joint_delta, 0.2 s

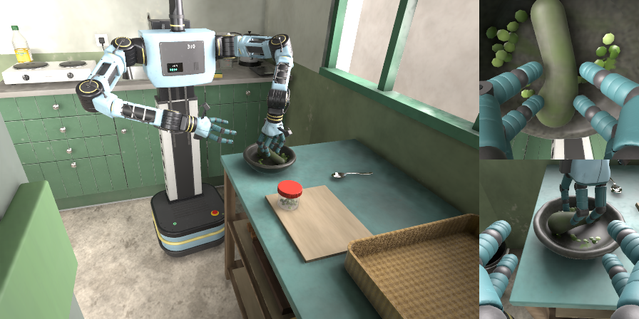R joints 61 38 -84 96 134 -27 16, 473 66 156, 8 94 -32, 100 -8 0, 88, tips 19 -52 132, 19 52 131, -19 53 131, -19 -52 131. L joints 99 36 -125 79 108 -66 139, 529 232 70, -7 -1 -100, 24 -97 0, 32, tips 19 26 130, 19 -23 129, -19 -23 130, -19 23 130. Torso joints 692. Base. Camera 1442 -325 633, -79 36 -50, 41 91 2

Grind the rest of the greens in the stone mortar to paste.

R500499501497501498499500t500501500i500500500m500500500r500500500 L482495500489494513497498t500497501i500501502m500499502r500501502 B500500500
